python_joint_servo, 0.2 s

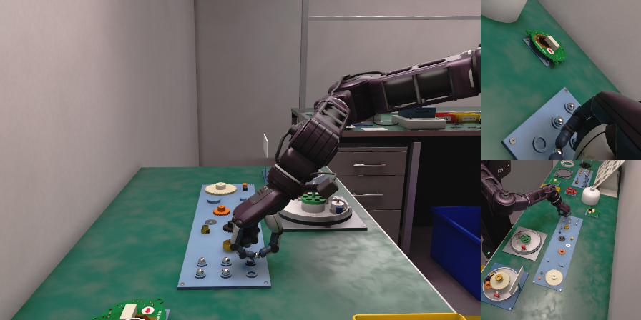R joints 75 25 -95 101 40 -64 67, 519 25 28, 0 0 -100, 93 36 0, 3, tips 14 26 91, 16 47 92, 5 37 57, -8 35 50, -18 34 46. Torso joints 599. Base. Camera 446 591 332, 16 -96 -24, -99 -16 -1
arm.servo_j([1.311, 0.439, -1.661, 1.767, 0.704, -1.111, 1.175])
arm.gripper.move(0.003)
arm.move_thumb(0.014, 0.026, 0.091)
arm.move_index(0.016, 0.047, 0.092)
arm.move_middle(0.005, 0.037, 0.057)
arm.move_ring(-0.008, 0.035, 0.050)
arm.move_little(-0.018, 0.034, 0.046)
torso.move(0.599)
base.move(0.000, 0.000, 0.000)

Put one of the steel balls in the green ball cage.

arm.servo_j([1.333, 0.587, -1.654, 1.925, 0.702, -1.166, 1.232])
arm.gripper.move(0.000)
arm.move_thumb(0.014, 0.031, 0.089)
arm.move_index(0.016, 0.043, 0.090)
arm.move_little(-0.018, 0.034, 0.045)
torso.move(0.600)
